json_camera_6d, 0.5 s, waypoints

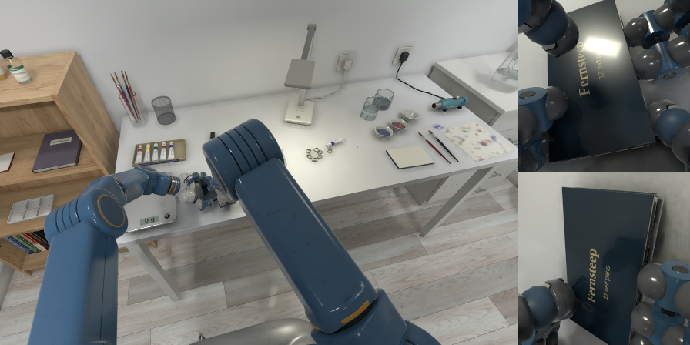R -125 52 905, -19 18 96, 30 95 -12, 38, tips 0 -30 108, 15 30 110, -15 30 110. L -179 68 916, 71 21 67, 23 83 -51, 55, tips 0 39 115, 15 -33 116, -16 -44 117. Camera 764, 0 -65 -76
{"right": {"position": [-0.125, 0.052, 0.905], "rotation": [0.934, -0.269, 0.236, 0.302, 0.946, -0.116], "gripper": 0.038, "thumb": [0.000, -0.030, 0.108], "index": [0.015, 0.030, 0.110], "middle": [-0.015, 0.030, 0.110]}, "left": {"position": [-0.179, 0.068, 0.916], "rotation": [0.662, -0.519, -0.542, 0.231, 0.828, -0.510], "gripper": 0.055, "thumb": [0.000, 0.039, 0.115], "index": [0.015, -0.033, 0.116], "middle": [-0.016, -0.044, 0.117]}}

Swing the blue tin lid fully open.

{"right": {"position": [-0.126, 0.043, 0.900], "rotation": [0.933, -0.270, 0.237, 0.303, 0.946, -0.114], "gripper": 0.036, "thumb": [0.000, -0.030, 0.108], "index": [0.015, 0.027, 0.109], "middle": [-0.015, 0.028, 0.109]}, "left": {"position": [-0.178, 0.070, 0.916], "rotation": [0.661, -0.520, -0.541, 0.228, 0.826, -0.515], "gripper": 0.040, "thumb": [0.000, 0.032, 0.113], "index": [0.015, -0.032, 0.116], "middle": [-0.016, -0.031, 0.115]}}
